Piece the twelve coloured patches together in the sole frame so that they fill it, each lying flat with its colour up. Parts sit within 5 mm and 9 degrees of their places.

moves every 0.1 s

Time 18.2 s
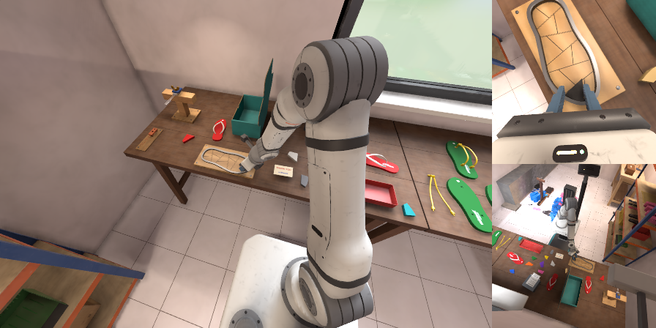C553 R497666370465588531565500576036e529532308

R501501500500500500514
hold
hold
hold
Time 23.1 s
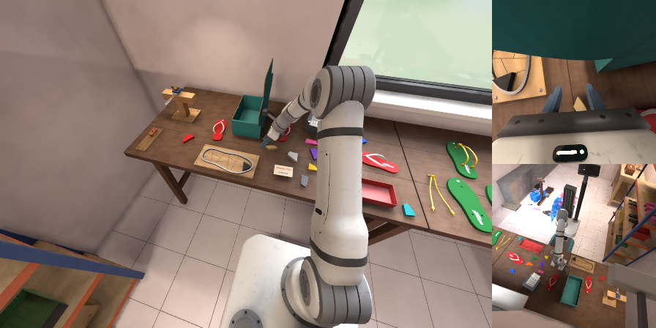C553 R521664405456589512537506593047e545550329

R513491495484522506500
R513493495482525506500
R512494496480527505500
R509495496478527504500
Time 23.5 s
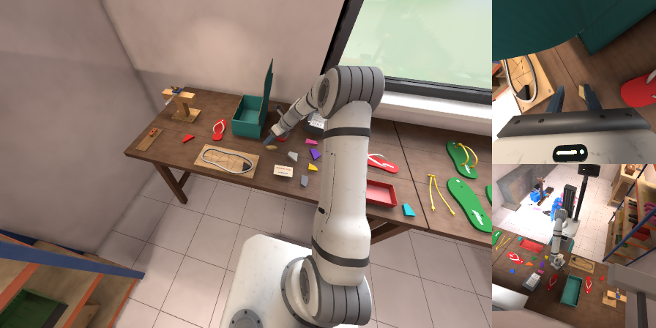C553 R527661403451587505568534565038e549550329

R507496497477527502500
R506497497477527501500
R505497498477527500500
R504498497477527500500
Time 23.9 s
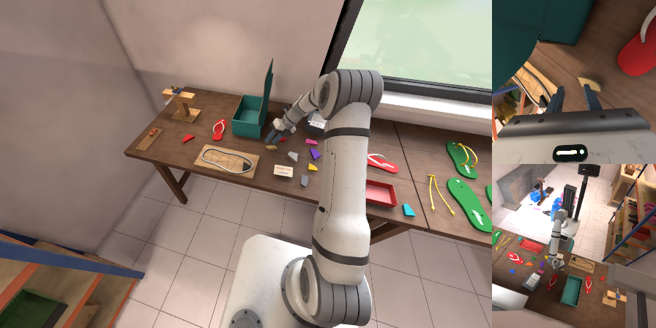C553 R529659402450586495584550521038e551552331

R503498498477527499500
R503498499477526497500
R502498499476526497500
R501499499476526496500
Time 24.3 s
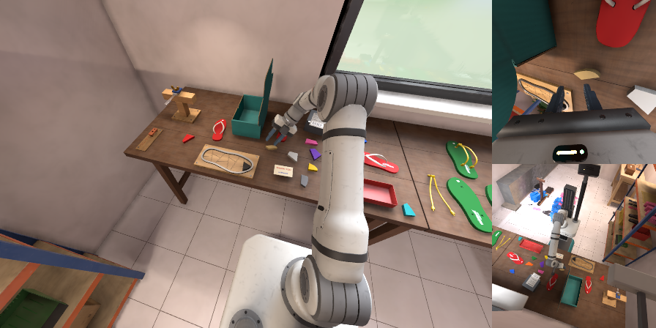C553 R530659401449585485584546472038e552556333

R500499500476526495500
R498499501476526494500
R497499502476525493500
R495501502478522493500
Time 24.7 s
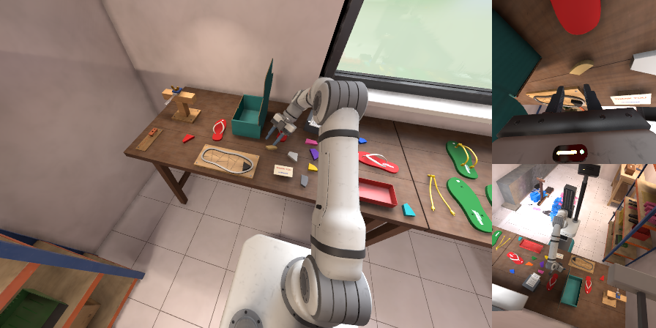C553 R530658402449582475569522431038e552561337

R494502503481519494500
R494503502485515495500
R495503502489511496500
R496503501493507497500
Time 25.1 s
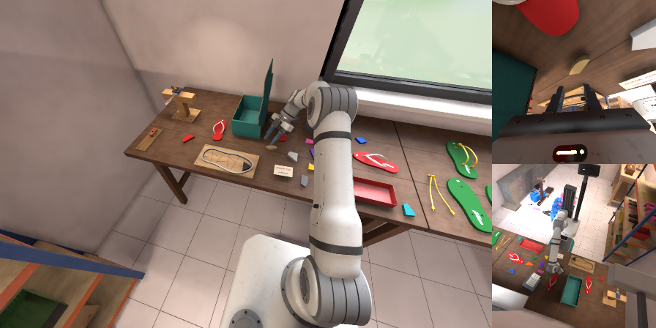C553 R527660403449580469555502416038e551567340

R498502501496504498500
hold
R500501500
hold
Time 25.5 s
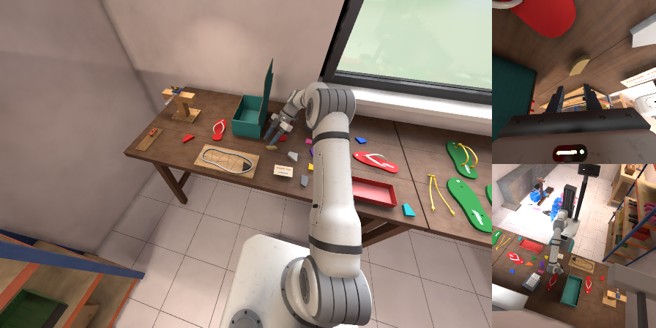C553 R527660403449580468553500415038e551568341

hold
R500499500
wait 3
R501497500500502500500
R501494500500505500500
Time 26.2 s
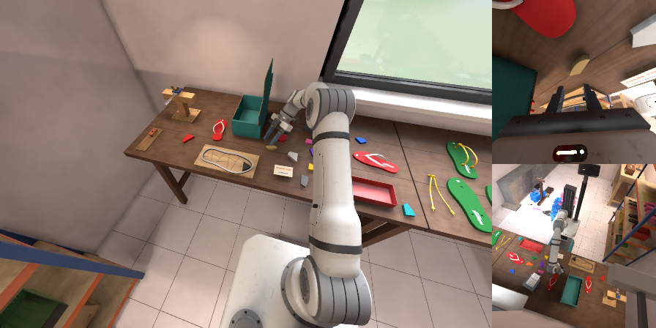C553 R527660403449580469552500415038e551567341

R503493500501510499500
R505495499501514499500
R507497499500519500500
R507501500500521500500
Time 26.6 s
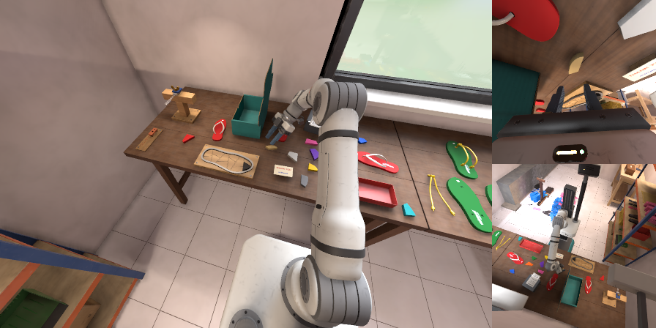C553 R529658403444580479534500406038e553561337

R506503500500518500500
R505504500500514501500
R504505500500509501500
R502504500
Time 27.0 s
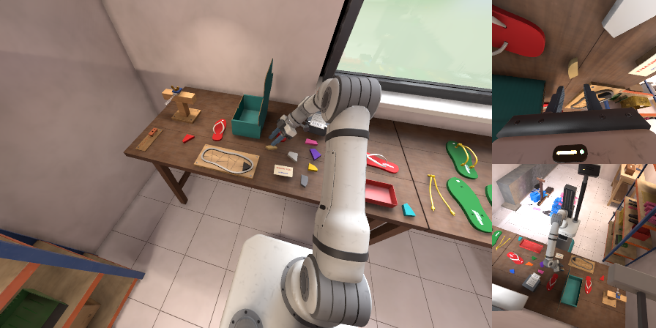C553 R531660403440580492514500401038e555557334

R499502500500501500500
hold
R500500500
hold
hold
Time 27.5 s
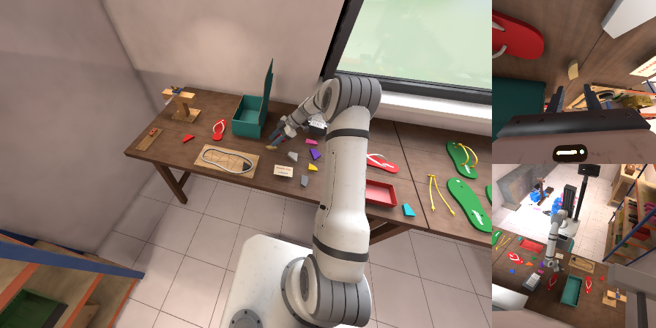C553 R531660403440580492513500401038e555557334

R500507500
R500514500500500500496
R500518500
R500516500500500500493
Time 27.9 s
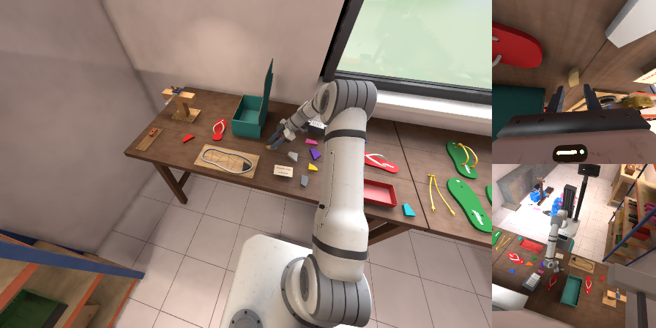C553 R531666403440580492513500401034e556560336

R501511499
R501506500
R500503500
R499502500
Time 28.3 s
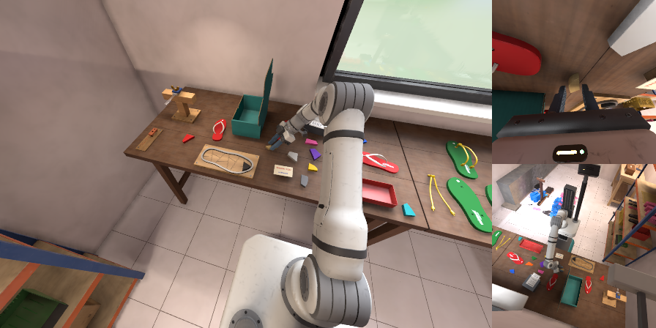C553 R531669403440580492513500401031e556562337

hold
hold
R500499500500500500485
hold
hold
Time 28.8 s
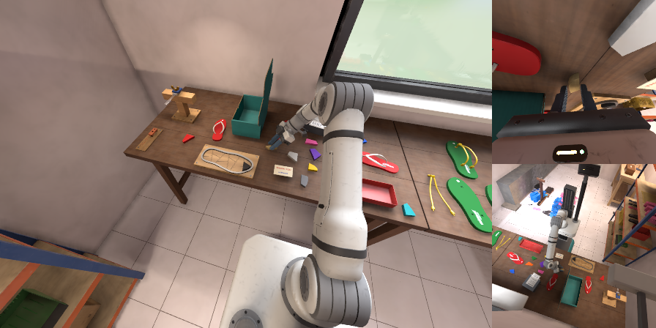C553 R531669403440580492513500401022e556562337

hold
hold
hold
hold
hold
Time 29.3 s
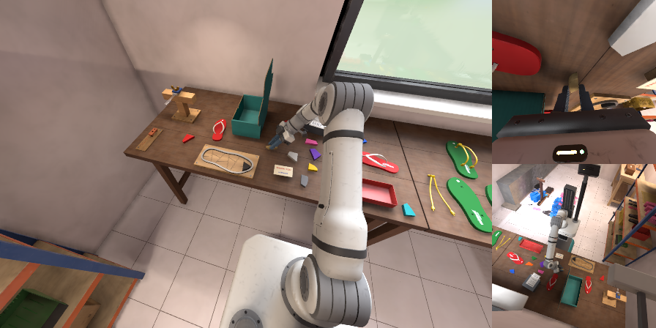C553 R531669403440580492513500401019e556562337

R500497499
R500493499
R501486498501501499500
R501482496502503497500
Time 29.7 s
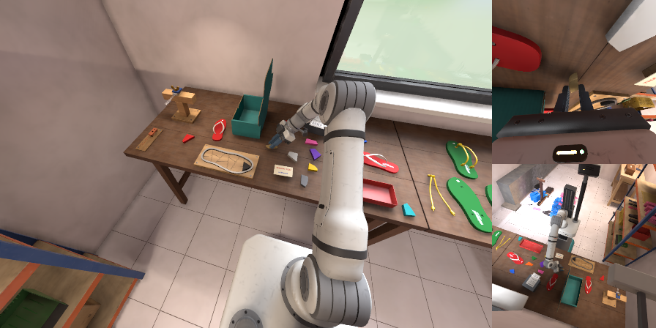C553 R531666403441580493512500401018e556560336

R501481489504508492500
R500484481507513488500
R498486471508520486500
R495489464508525486500
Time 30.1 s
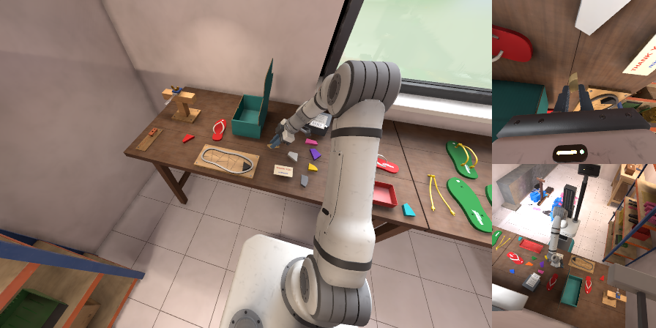C553 R531659396453588510494508400018e551543323

R486492461505527491500
R477494463502528497500
R466498470500527504500
R457500477499524509500
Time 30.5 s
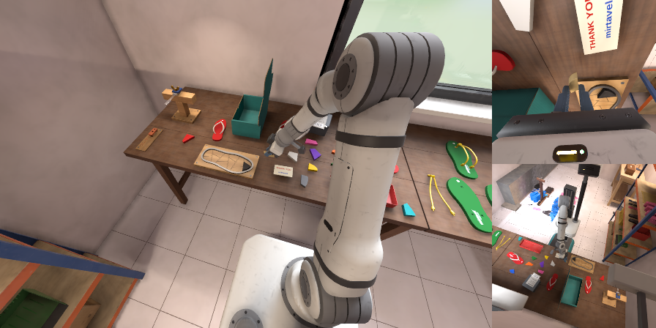C553 R522656381466589530457513411018e543530307

R454503487499519512500
R457504495500514514500
R466505501501509513500
R474505503501506510500
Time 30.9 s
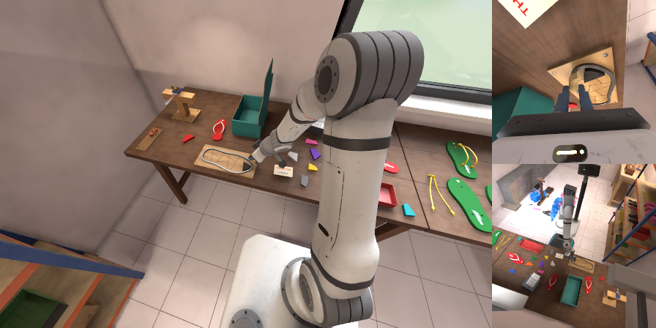C553 R505658378459583537437504422018e536530307

R484505502501504507500
R492504501
hold
hold
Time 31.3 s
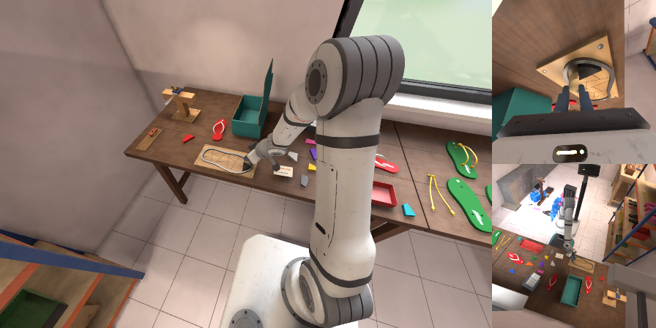C553 R500660378455580540434500425018e534532309

R500500500
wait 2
R499503501
R499506501
R499508501500501500500
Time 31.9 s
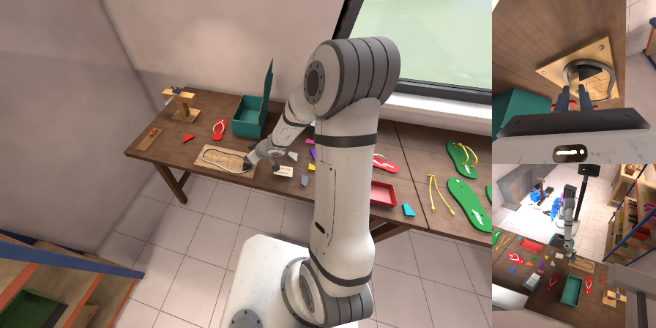C553 R500661379455580540434500425018e534533310

R499506500
R500505500
R500504500
R500503500
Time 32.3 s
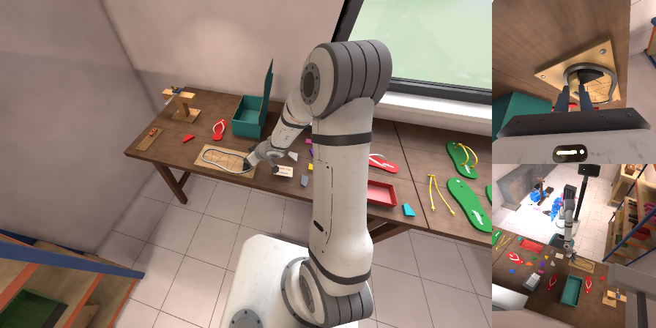C553 R500664379455580540434500425018e534535312

hold
R500501500
R500500500500500500509
hold
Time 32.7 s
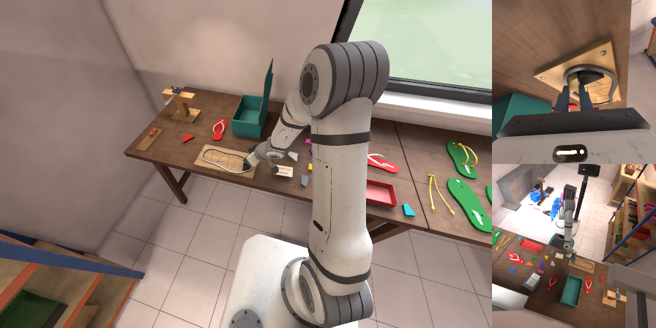C553 R500664379455580540434500425018e533535312

hold
hold
hold
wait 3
R500495500
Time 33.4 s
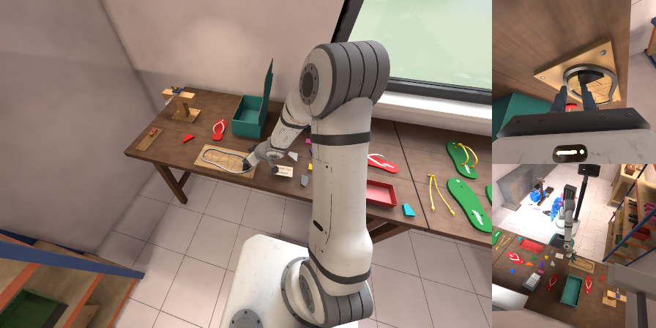C553 R500664379455580540434500425027e533535312

R501489500
R507485501501499495500
R515484502502497488540
R524486504504495482540
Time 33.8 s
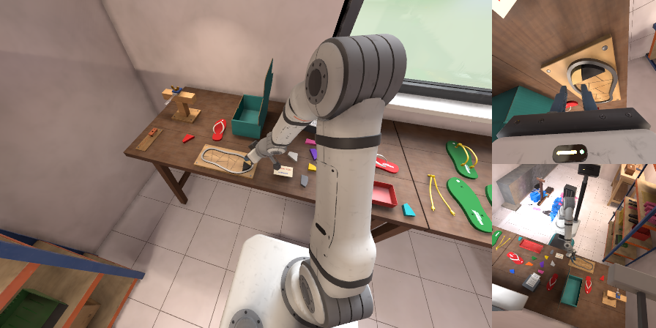C553 R503659379461583540435506424027e534531307

R530489505504494478540
R529494506503494480540
R524496506503494485532
R522498504502494488500
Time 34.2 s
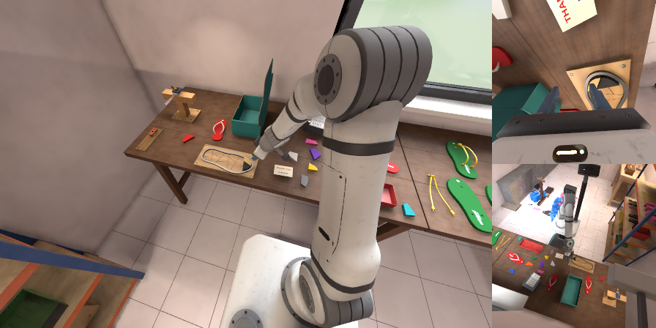C553 R514656381480588542446526420063e535528303

R521498503501494489500
R522498503501493489500
R532498506501490486500
R545497509501485483500
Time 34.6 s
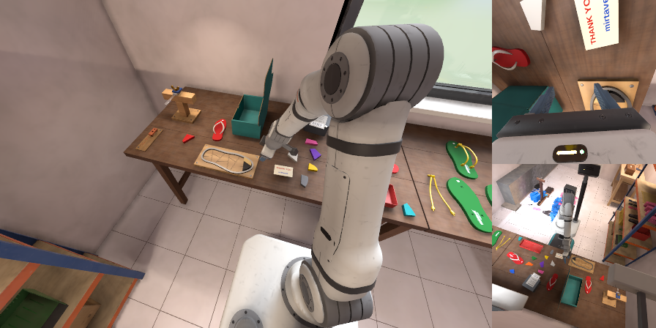C553 R524654383490590542461535415077e537528302

R553497510501481482500
R555499510501480483500
R555500511501479484500
R555501511500478484500
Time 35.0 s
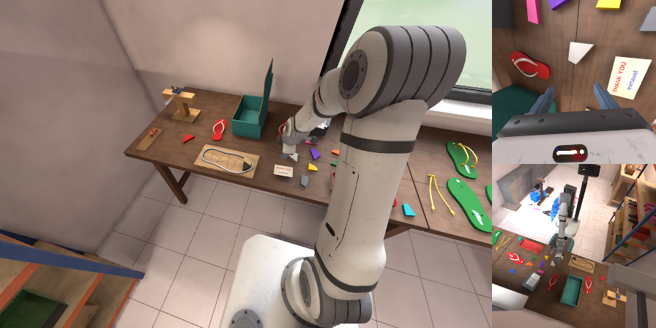C553 R546654388500591542496542409077e545528304

R556502511499479483500
R555503510497480482500
R553505509495481481500
R551506509492482479500
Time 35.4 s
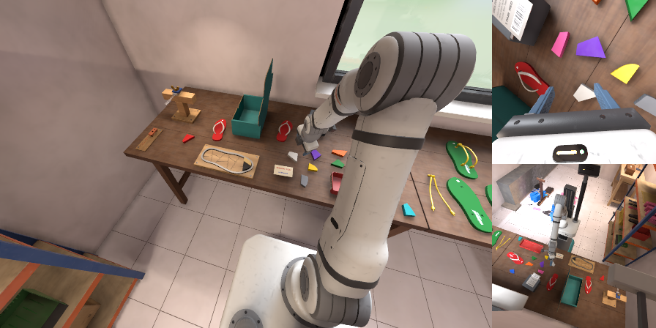C553 R569655392511591540533535412077e553531308

R545507507490485479500
R538507506489488480500
R529506504490492483500
R521506502491495487500
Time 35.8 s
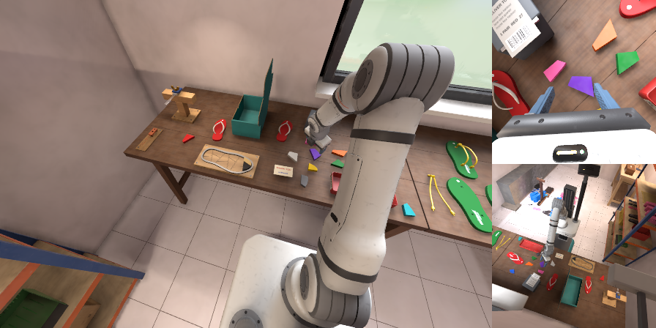C553 R585658394529591530555510417077e556536314

R512506501494497492500
R505505501497499496500
R501504500
hold
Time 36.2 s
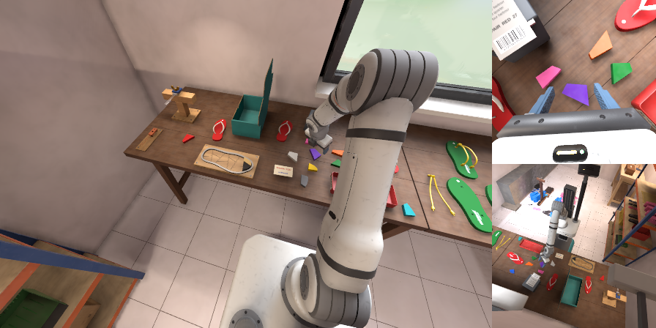C553 R588661394535590525557500418077e556539317

R500500499500500500500
hold
hold
R500507500500499500500
R499514500500499500497
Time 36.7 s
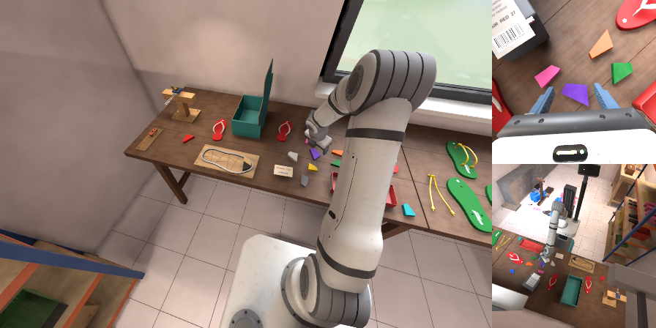C553 R588663394535590525558500419077e556539318

R499518501500499500500
R499517501500499500500
R500512500500499500496
R500507499
